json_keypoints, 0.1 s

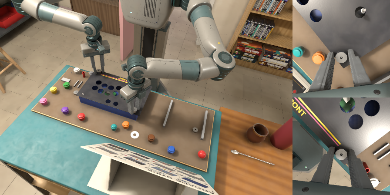R 454 -119 87, 0 0 -100, 66 -75 0, 31. L 619 149 86, 0 -1 -100, -89 45 0, 31. Base. Camera 1128 320 825, -62 -15 -77, -32 94 8
{"right": {"points": [454.1, -119.7, 207.0, 437.3, -100.3, 87.0, 470.9, -138.2, 86.9]}, "left": {"points": [619.7, 149.9, 206.4, 596.8, 160.8, 86.4, 642.2, 137.7, 86.4]}, "base": [0.0, 0.0, 0.000]}

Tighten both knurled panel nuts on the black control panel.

{"right": {"points": [454.1, -119.2, 207.2, 432.2, -113.4, 87.2, 475.4, -124.5, 87.1]}, "left": {"points": [619.7, 149.5, 206.4, 597.9, 145.9, 86.4, 641.5, 151.7, 86.4]}, "base": [0.1, 0.2, 0.000]}
